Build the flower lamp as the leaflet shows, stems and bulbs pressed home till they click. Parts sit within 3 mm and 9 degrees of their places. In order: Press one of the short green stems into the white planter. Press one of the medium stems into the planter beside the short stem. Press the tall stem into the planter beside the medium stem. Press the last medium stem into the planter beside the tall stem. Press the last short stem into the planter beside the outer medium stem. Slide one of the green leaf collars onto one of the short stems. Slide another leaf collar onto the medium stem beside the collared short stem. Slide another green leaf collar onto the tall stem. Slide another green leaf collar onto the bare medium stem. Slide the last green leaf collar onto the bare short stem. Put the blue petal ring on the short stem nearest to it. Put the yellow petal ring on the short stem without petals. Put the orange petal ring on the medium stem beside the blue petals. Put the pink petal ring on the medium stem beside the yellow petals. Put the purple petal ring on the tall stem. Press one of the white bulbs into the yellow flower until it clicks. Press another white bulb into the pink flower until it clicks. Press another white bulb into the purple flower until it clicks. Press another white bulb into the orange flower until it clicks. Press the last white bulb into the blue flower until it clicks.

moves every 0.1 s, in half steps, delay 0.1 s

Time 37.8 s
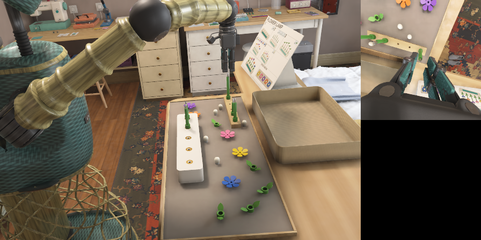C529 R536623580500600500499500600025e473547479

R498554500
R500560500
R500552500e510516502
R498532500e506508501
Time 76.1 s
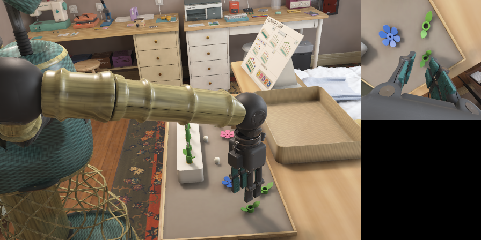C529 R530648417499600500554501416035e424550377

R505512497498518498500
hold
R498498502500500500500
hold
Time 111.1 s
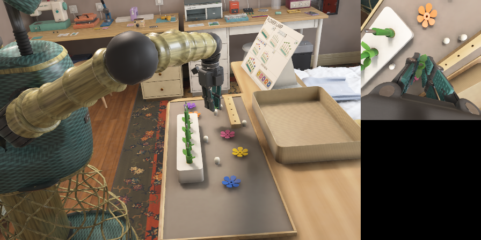C529 R514638530500600500584499555016e466554423

R428448493500496502500
R430462495
R438474494500498502500
R450488496498498502500
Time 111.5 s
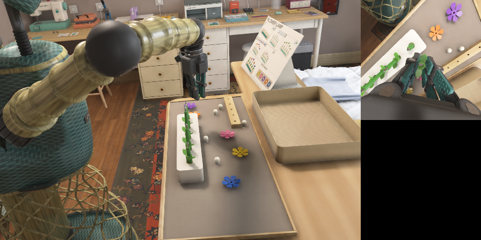C529 R500626528501600501582499557016e459547417

R462498496
R476508498500498500500
R488512500
hold
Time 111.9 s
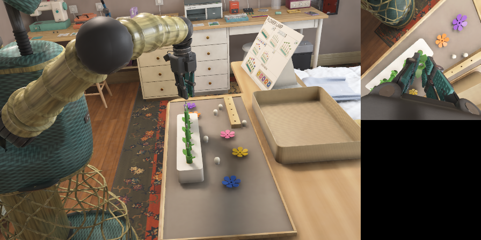C529 R491625527501600500582500558016e456545415

hold
hold
R500500500
hold
hold
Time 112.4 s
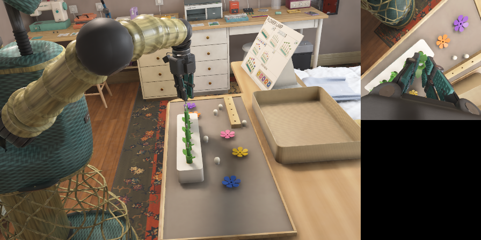C529 R491626527500600500581500558016e456545415

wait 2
R500508502
R498516502
R498520500
R498524500
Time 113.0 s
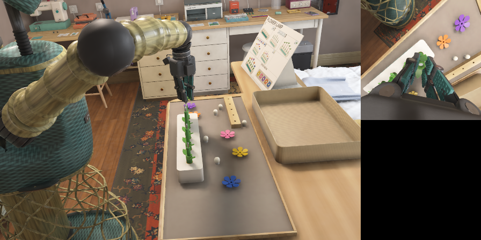C529 R490628527500600500581500558016e457546415

R500536500
R500550500
R500556500
R500552500
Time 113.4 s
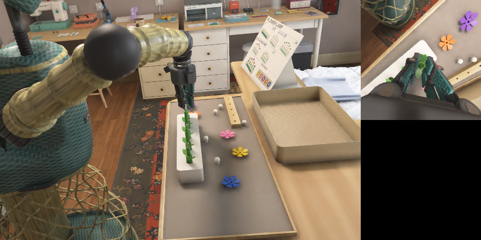C529 R490637527500600500581500558016e459548415

R500534500
R500516502
R500506502
R500502500
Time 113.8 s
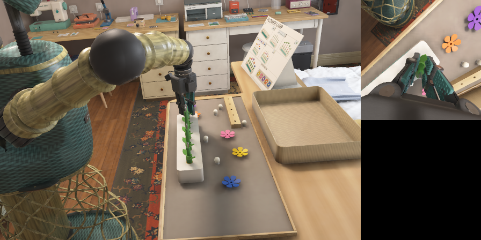C529 R490644527500600500581500558016e461551416

hold
hold
R500500500500500500516
hold
hold
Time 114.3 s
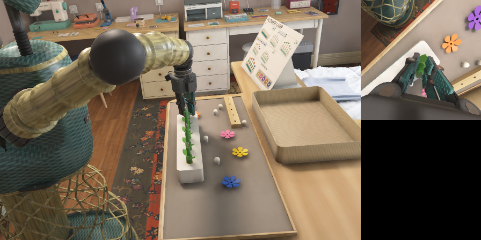C529 R491644527500600500581500558024e461551416

hold
hold
hold
R500470502500496500500
R500438502500490500504
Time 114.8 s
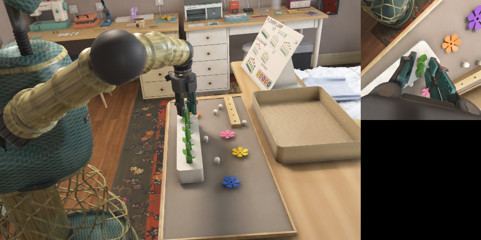C529 R491644527500600500581500558032e461552416

R498412500500486500500
R500400500500484502504e477478490
R502396500500482502500e479478493
R503398494498480500504e479478493
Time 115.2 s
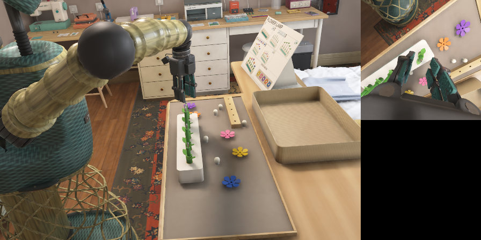C529 R490624527500600501574500567040e457547414

R508410473498474500500e476488476
R519430446500468500503
R529470422500468500500
R535508410500472500503
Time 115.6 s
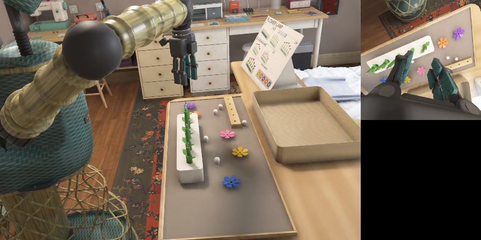C529 R493606519500600501559499581047e451545408

R535532408498476502500
R533538408498476500500
R533542408498476500500
R531542408500478500505
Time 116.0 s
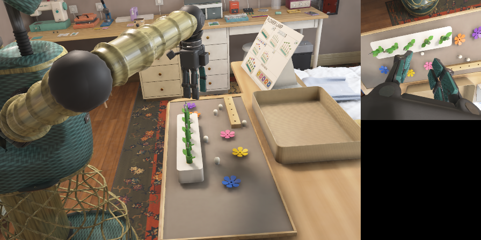C529 R501613499500600500542499591050e447555394

R533542410500478500500
R533540410498478500503
R533538410498478500500
R533540410498478500500
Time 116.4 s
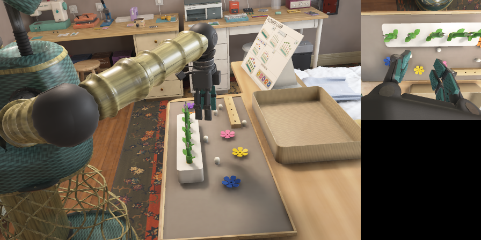C529 R508622479500600500526500596057e441565381

R533540410498478498500
R533540410500480498505
R530544412500480500500
R530550416498480500503
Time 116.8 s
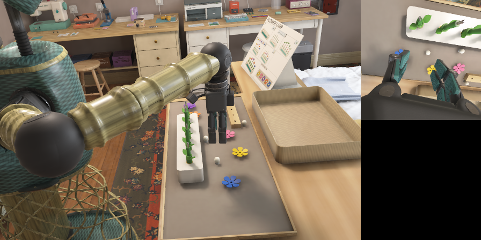C529 R516631459500600501510499599063e435574372

R528560427498480500500
R522566441498482500500e487542478
R514566462498484498500
R507560479498488498503
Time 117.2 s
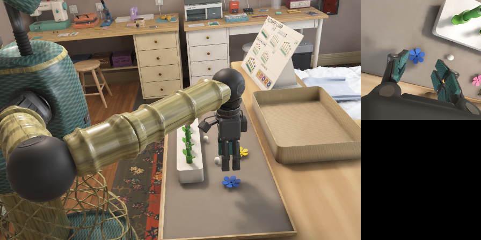C529 R521644444499600500496499600065e431583366

R503544492498492500500
R500528500500494500500
R500512502
hold
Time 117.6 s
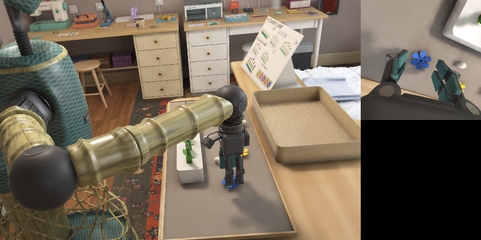C529 R522653442499600500490500599068e431587365

R500498502
hold
hold
hold
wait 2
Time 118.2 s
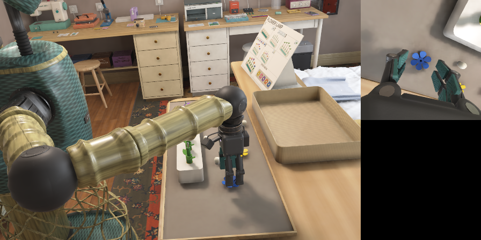C529 R522653442500600500490500599068e431587365

hold
R500512502
R500522502
R500528500
R500524500
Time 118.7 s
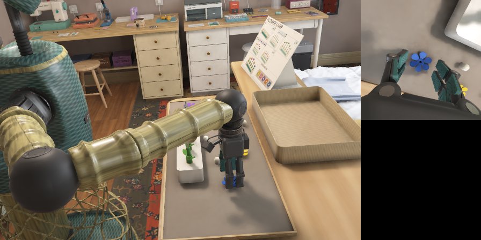C529 R522656442500600500490500599068e431588365

R500516502
R500508502
hold
hold
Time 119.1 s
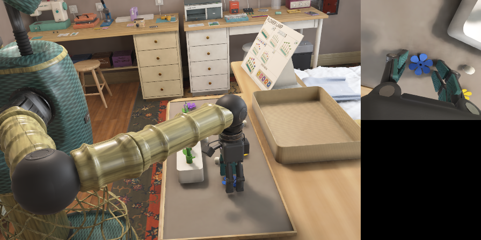C529 R522660442500600500490500599068e431589365

R500498502500500500460
R500500502500500500460
R500500500500500500460
R500500500500500500460
R500498502500500500490
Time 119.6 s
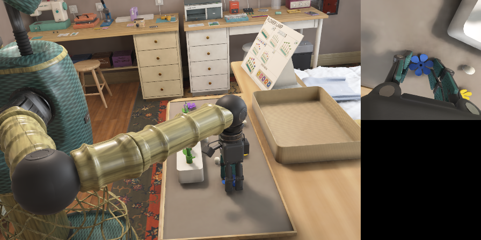C529 R522660442500600500490500599051e431589365

R500498502498500500490
R500498502498500500490
hold
hold
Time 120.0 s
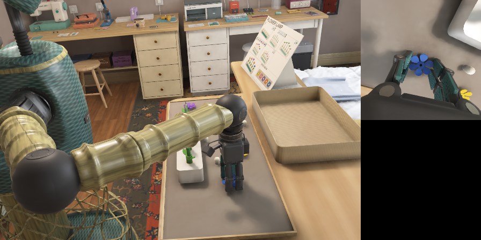C529 R522660442500600500490500599051e432589365

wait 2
R500476500
R498454500500502500500
R493444503500508500500
R487446508500516500500
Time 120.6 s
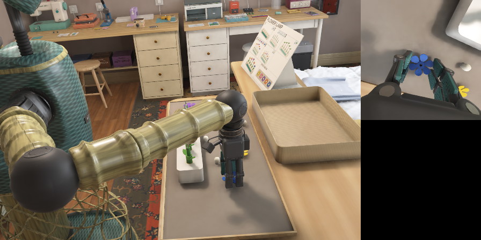C529 R522655442500600500490500600051e431587365

R469442517500524500500
R449436526500528500500
R436436532500528500500e475484490
R434438534500528502500e479486493
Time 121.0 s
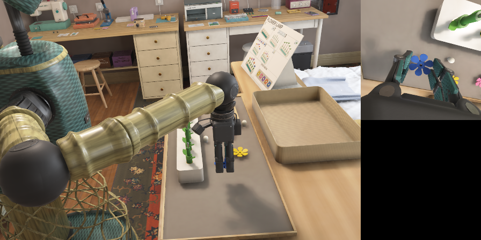C529 R515642445501600500507500600051e427583364

R438444535502526502500
R440448533502526502500
R445456530500524502500
R452466525500522502500
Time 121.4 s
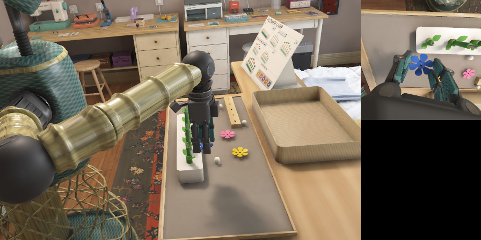C529 R502630452501600500527500596051e422579362

R460478522500524502500
R469488517502524502500
R480500511502518502500
R491508505500514500500
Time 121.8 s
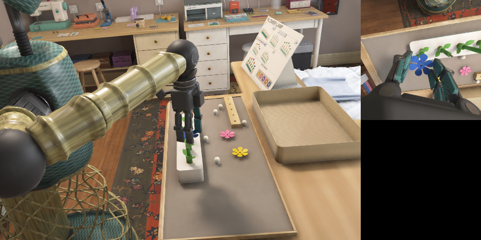C529 R493625457500600500543500590051e420576362

R498508502
hold
hold
hold
hold
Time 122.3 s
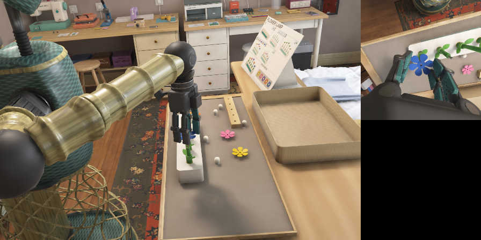C529 R492626457500600500549500587051e419576362

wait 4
R498508502495500503500
R498518502491500507500
R500524502
R500522502497500504500
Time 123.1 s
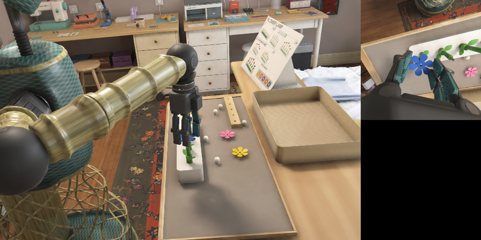C529 R492628457497600496549505587051e421575363

R498514502
R500504502500500500500
hold
hold
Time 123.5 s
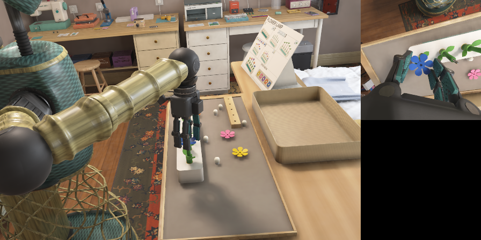C529 R491631457497600496549505587051e422576363

hold
R500512502
R500520502
R500516500
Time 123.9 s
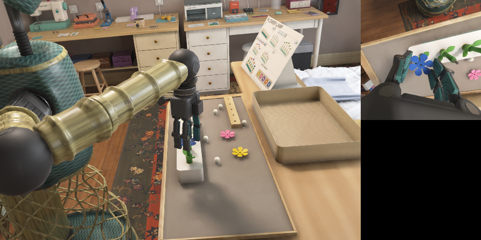C529 R491633457497600496549505587051e422576363

hold
hold
R500500502500500500511
hold
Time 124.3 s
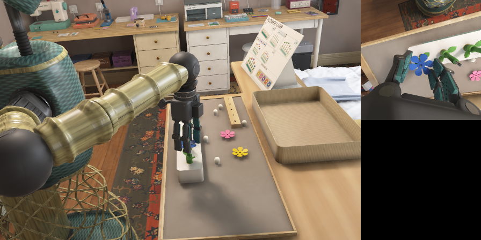C529 R491634457497600496549505587051e422577363

hold
hold
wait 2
R506468503500502500500
R517442509500506498503
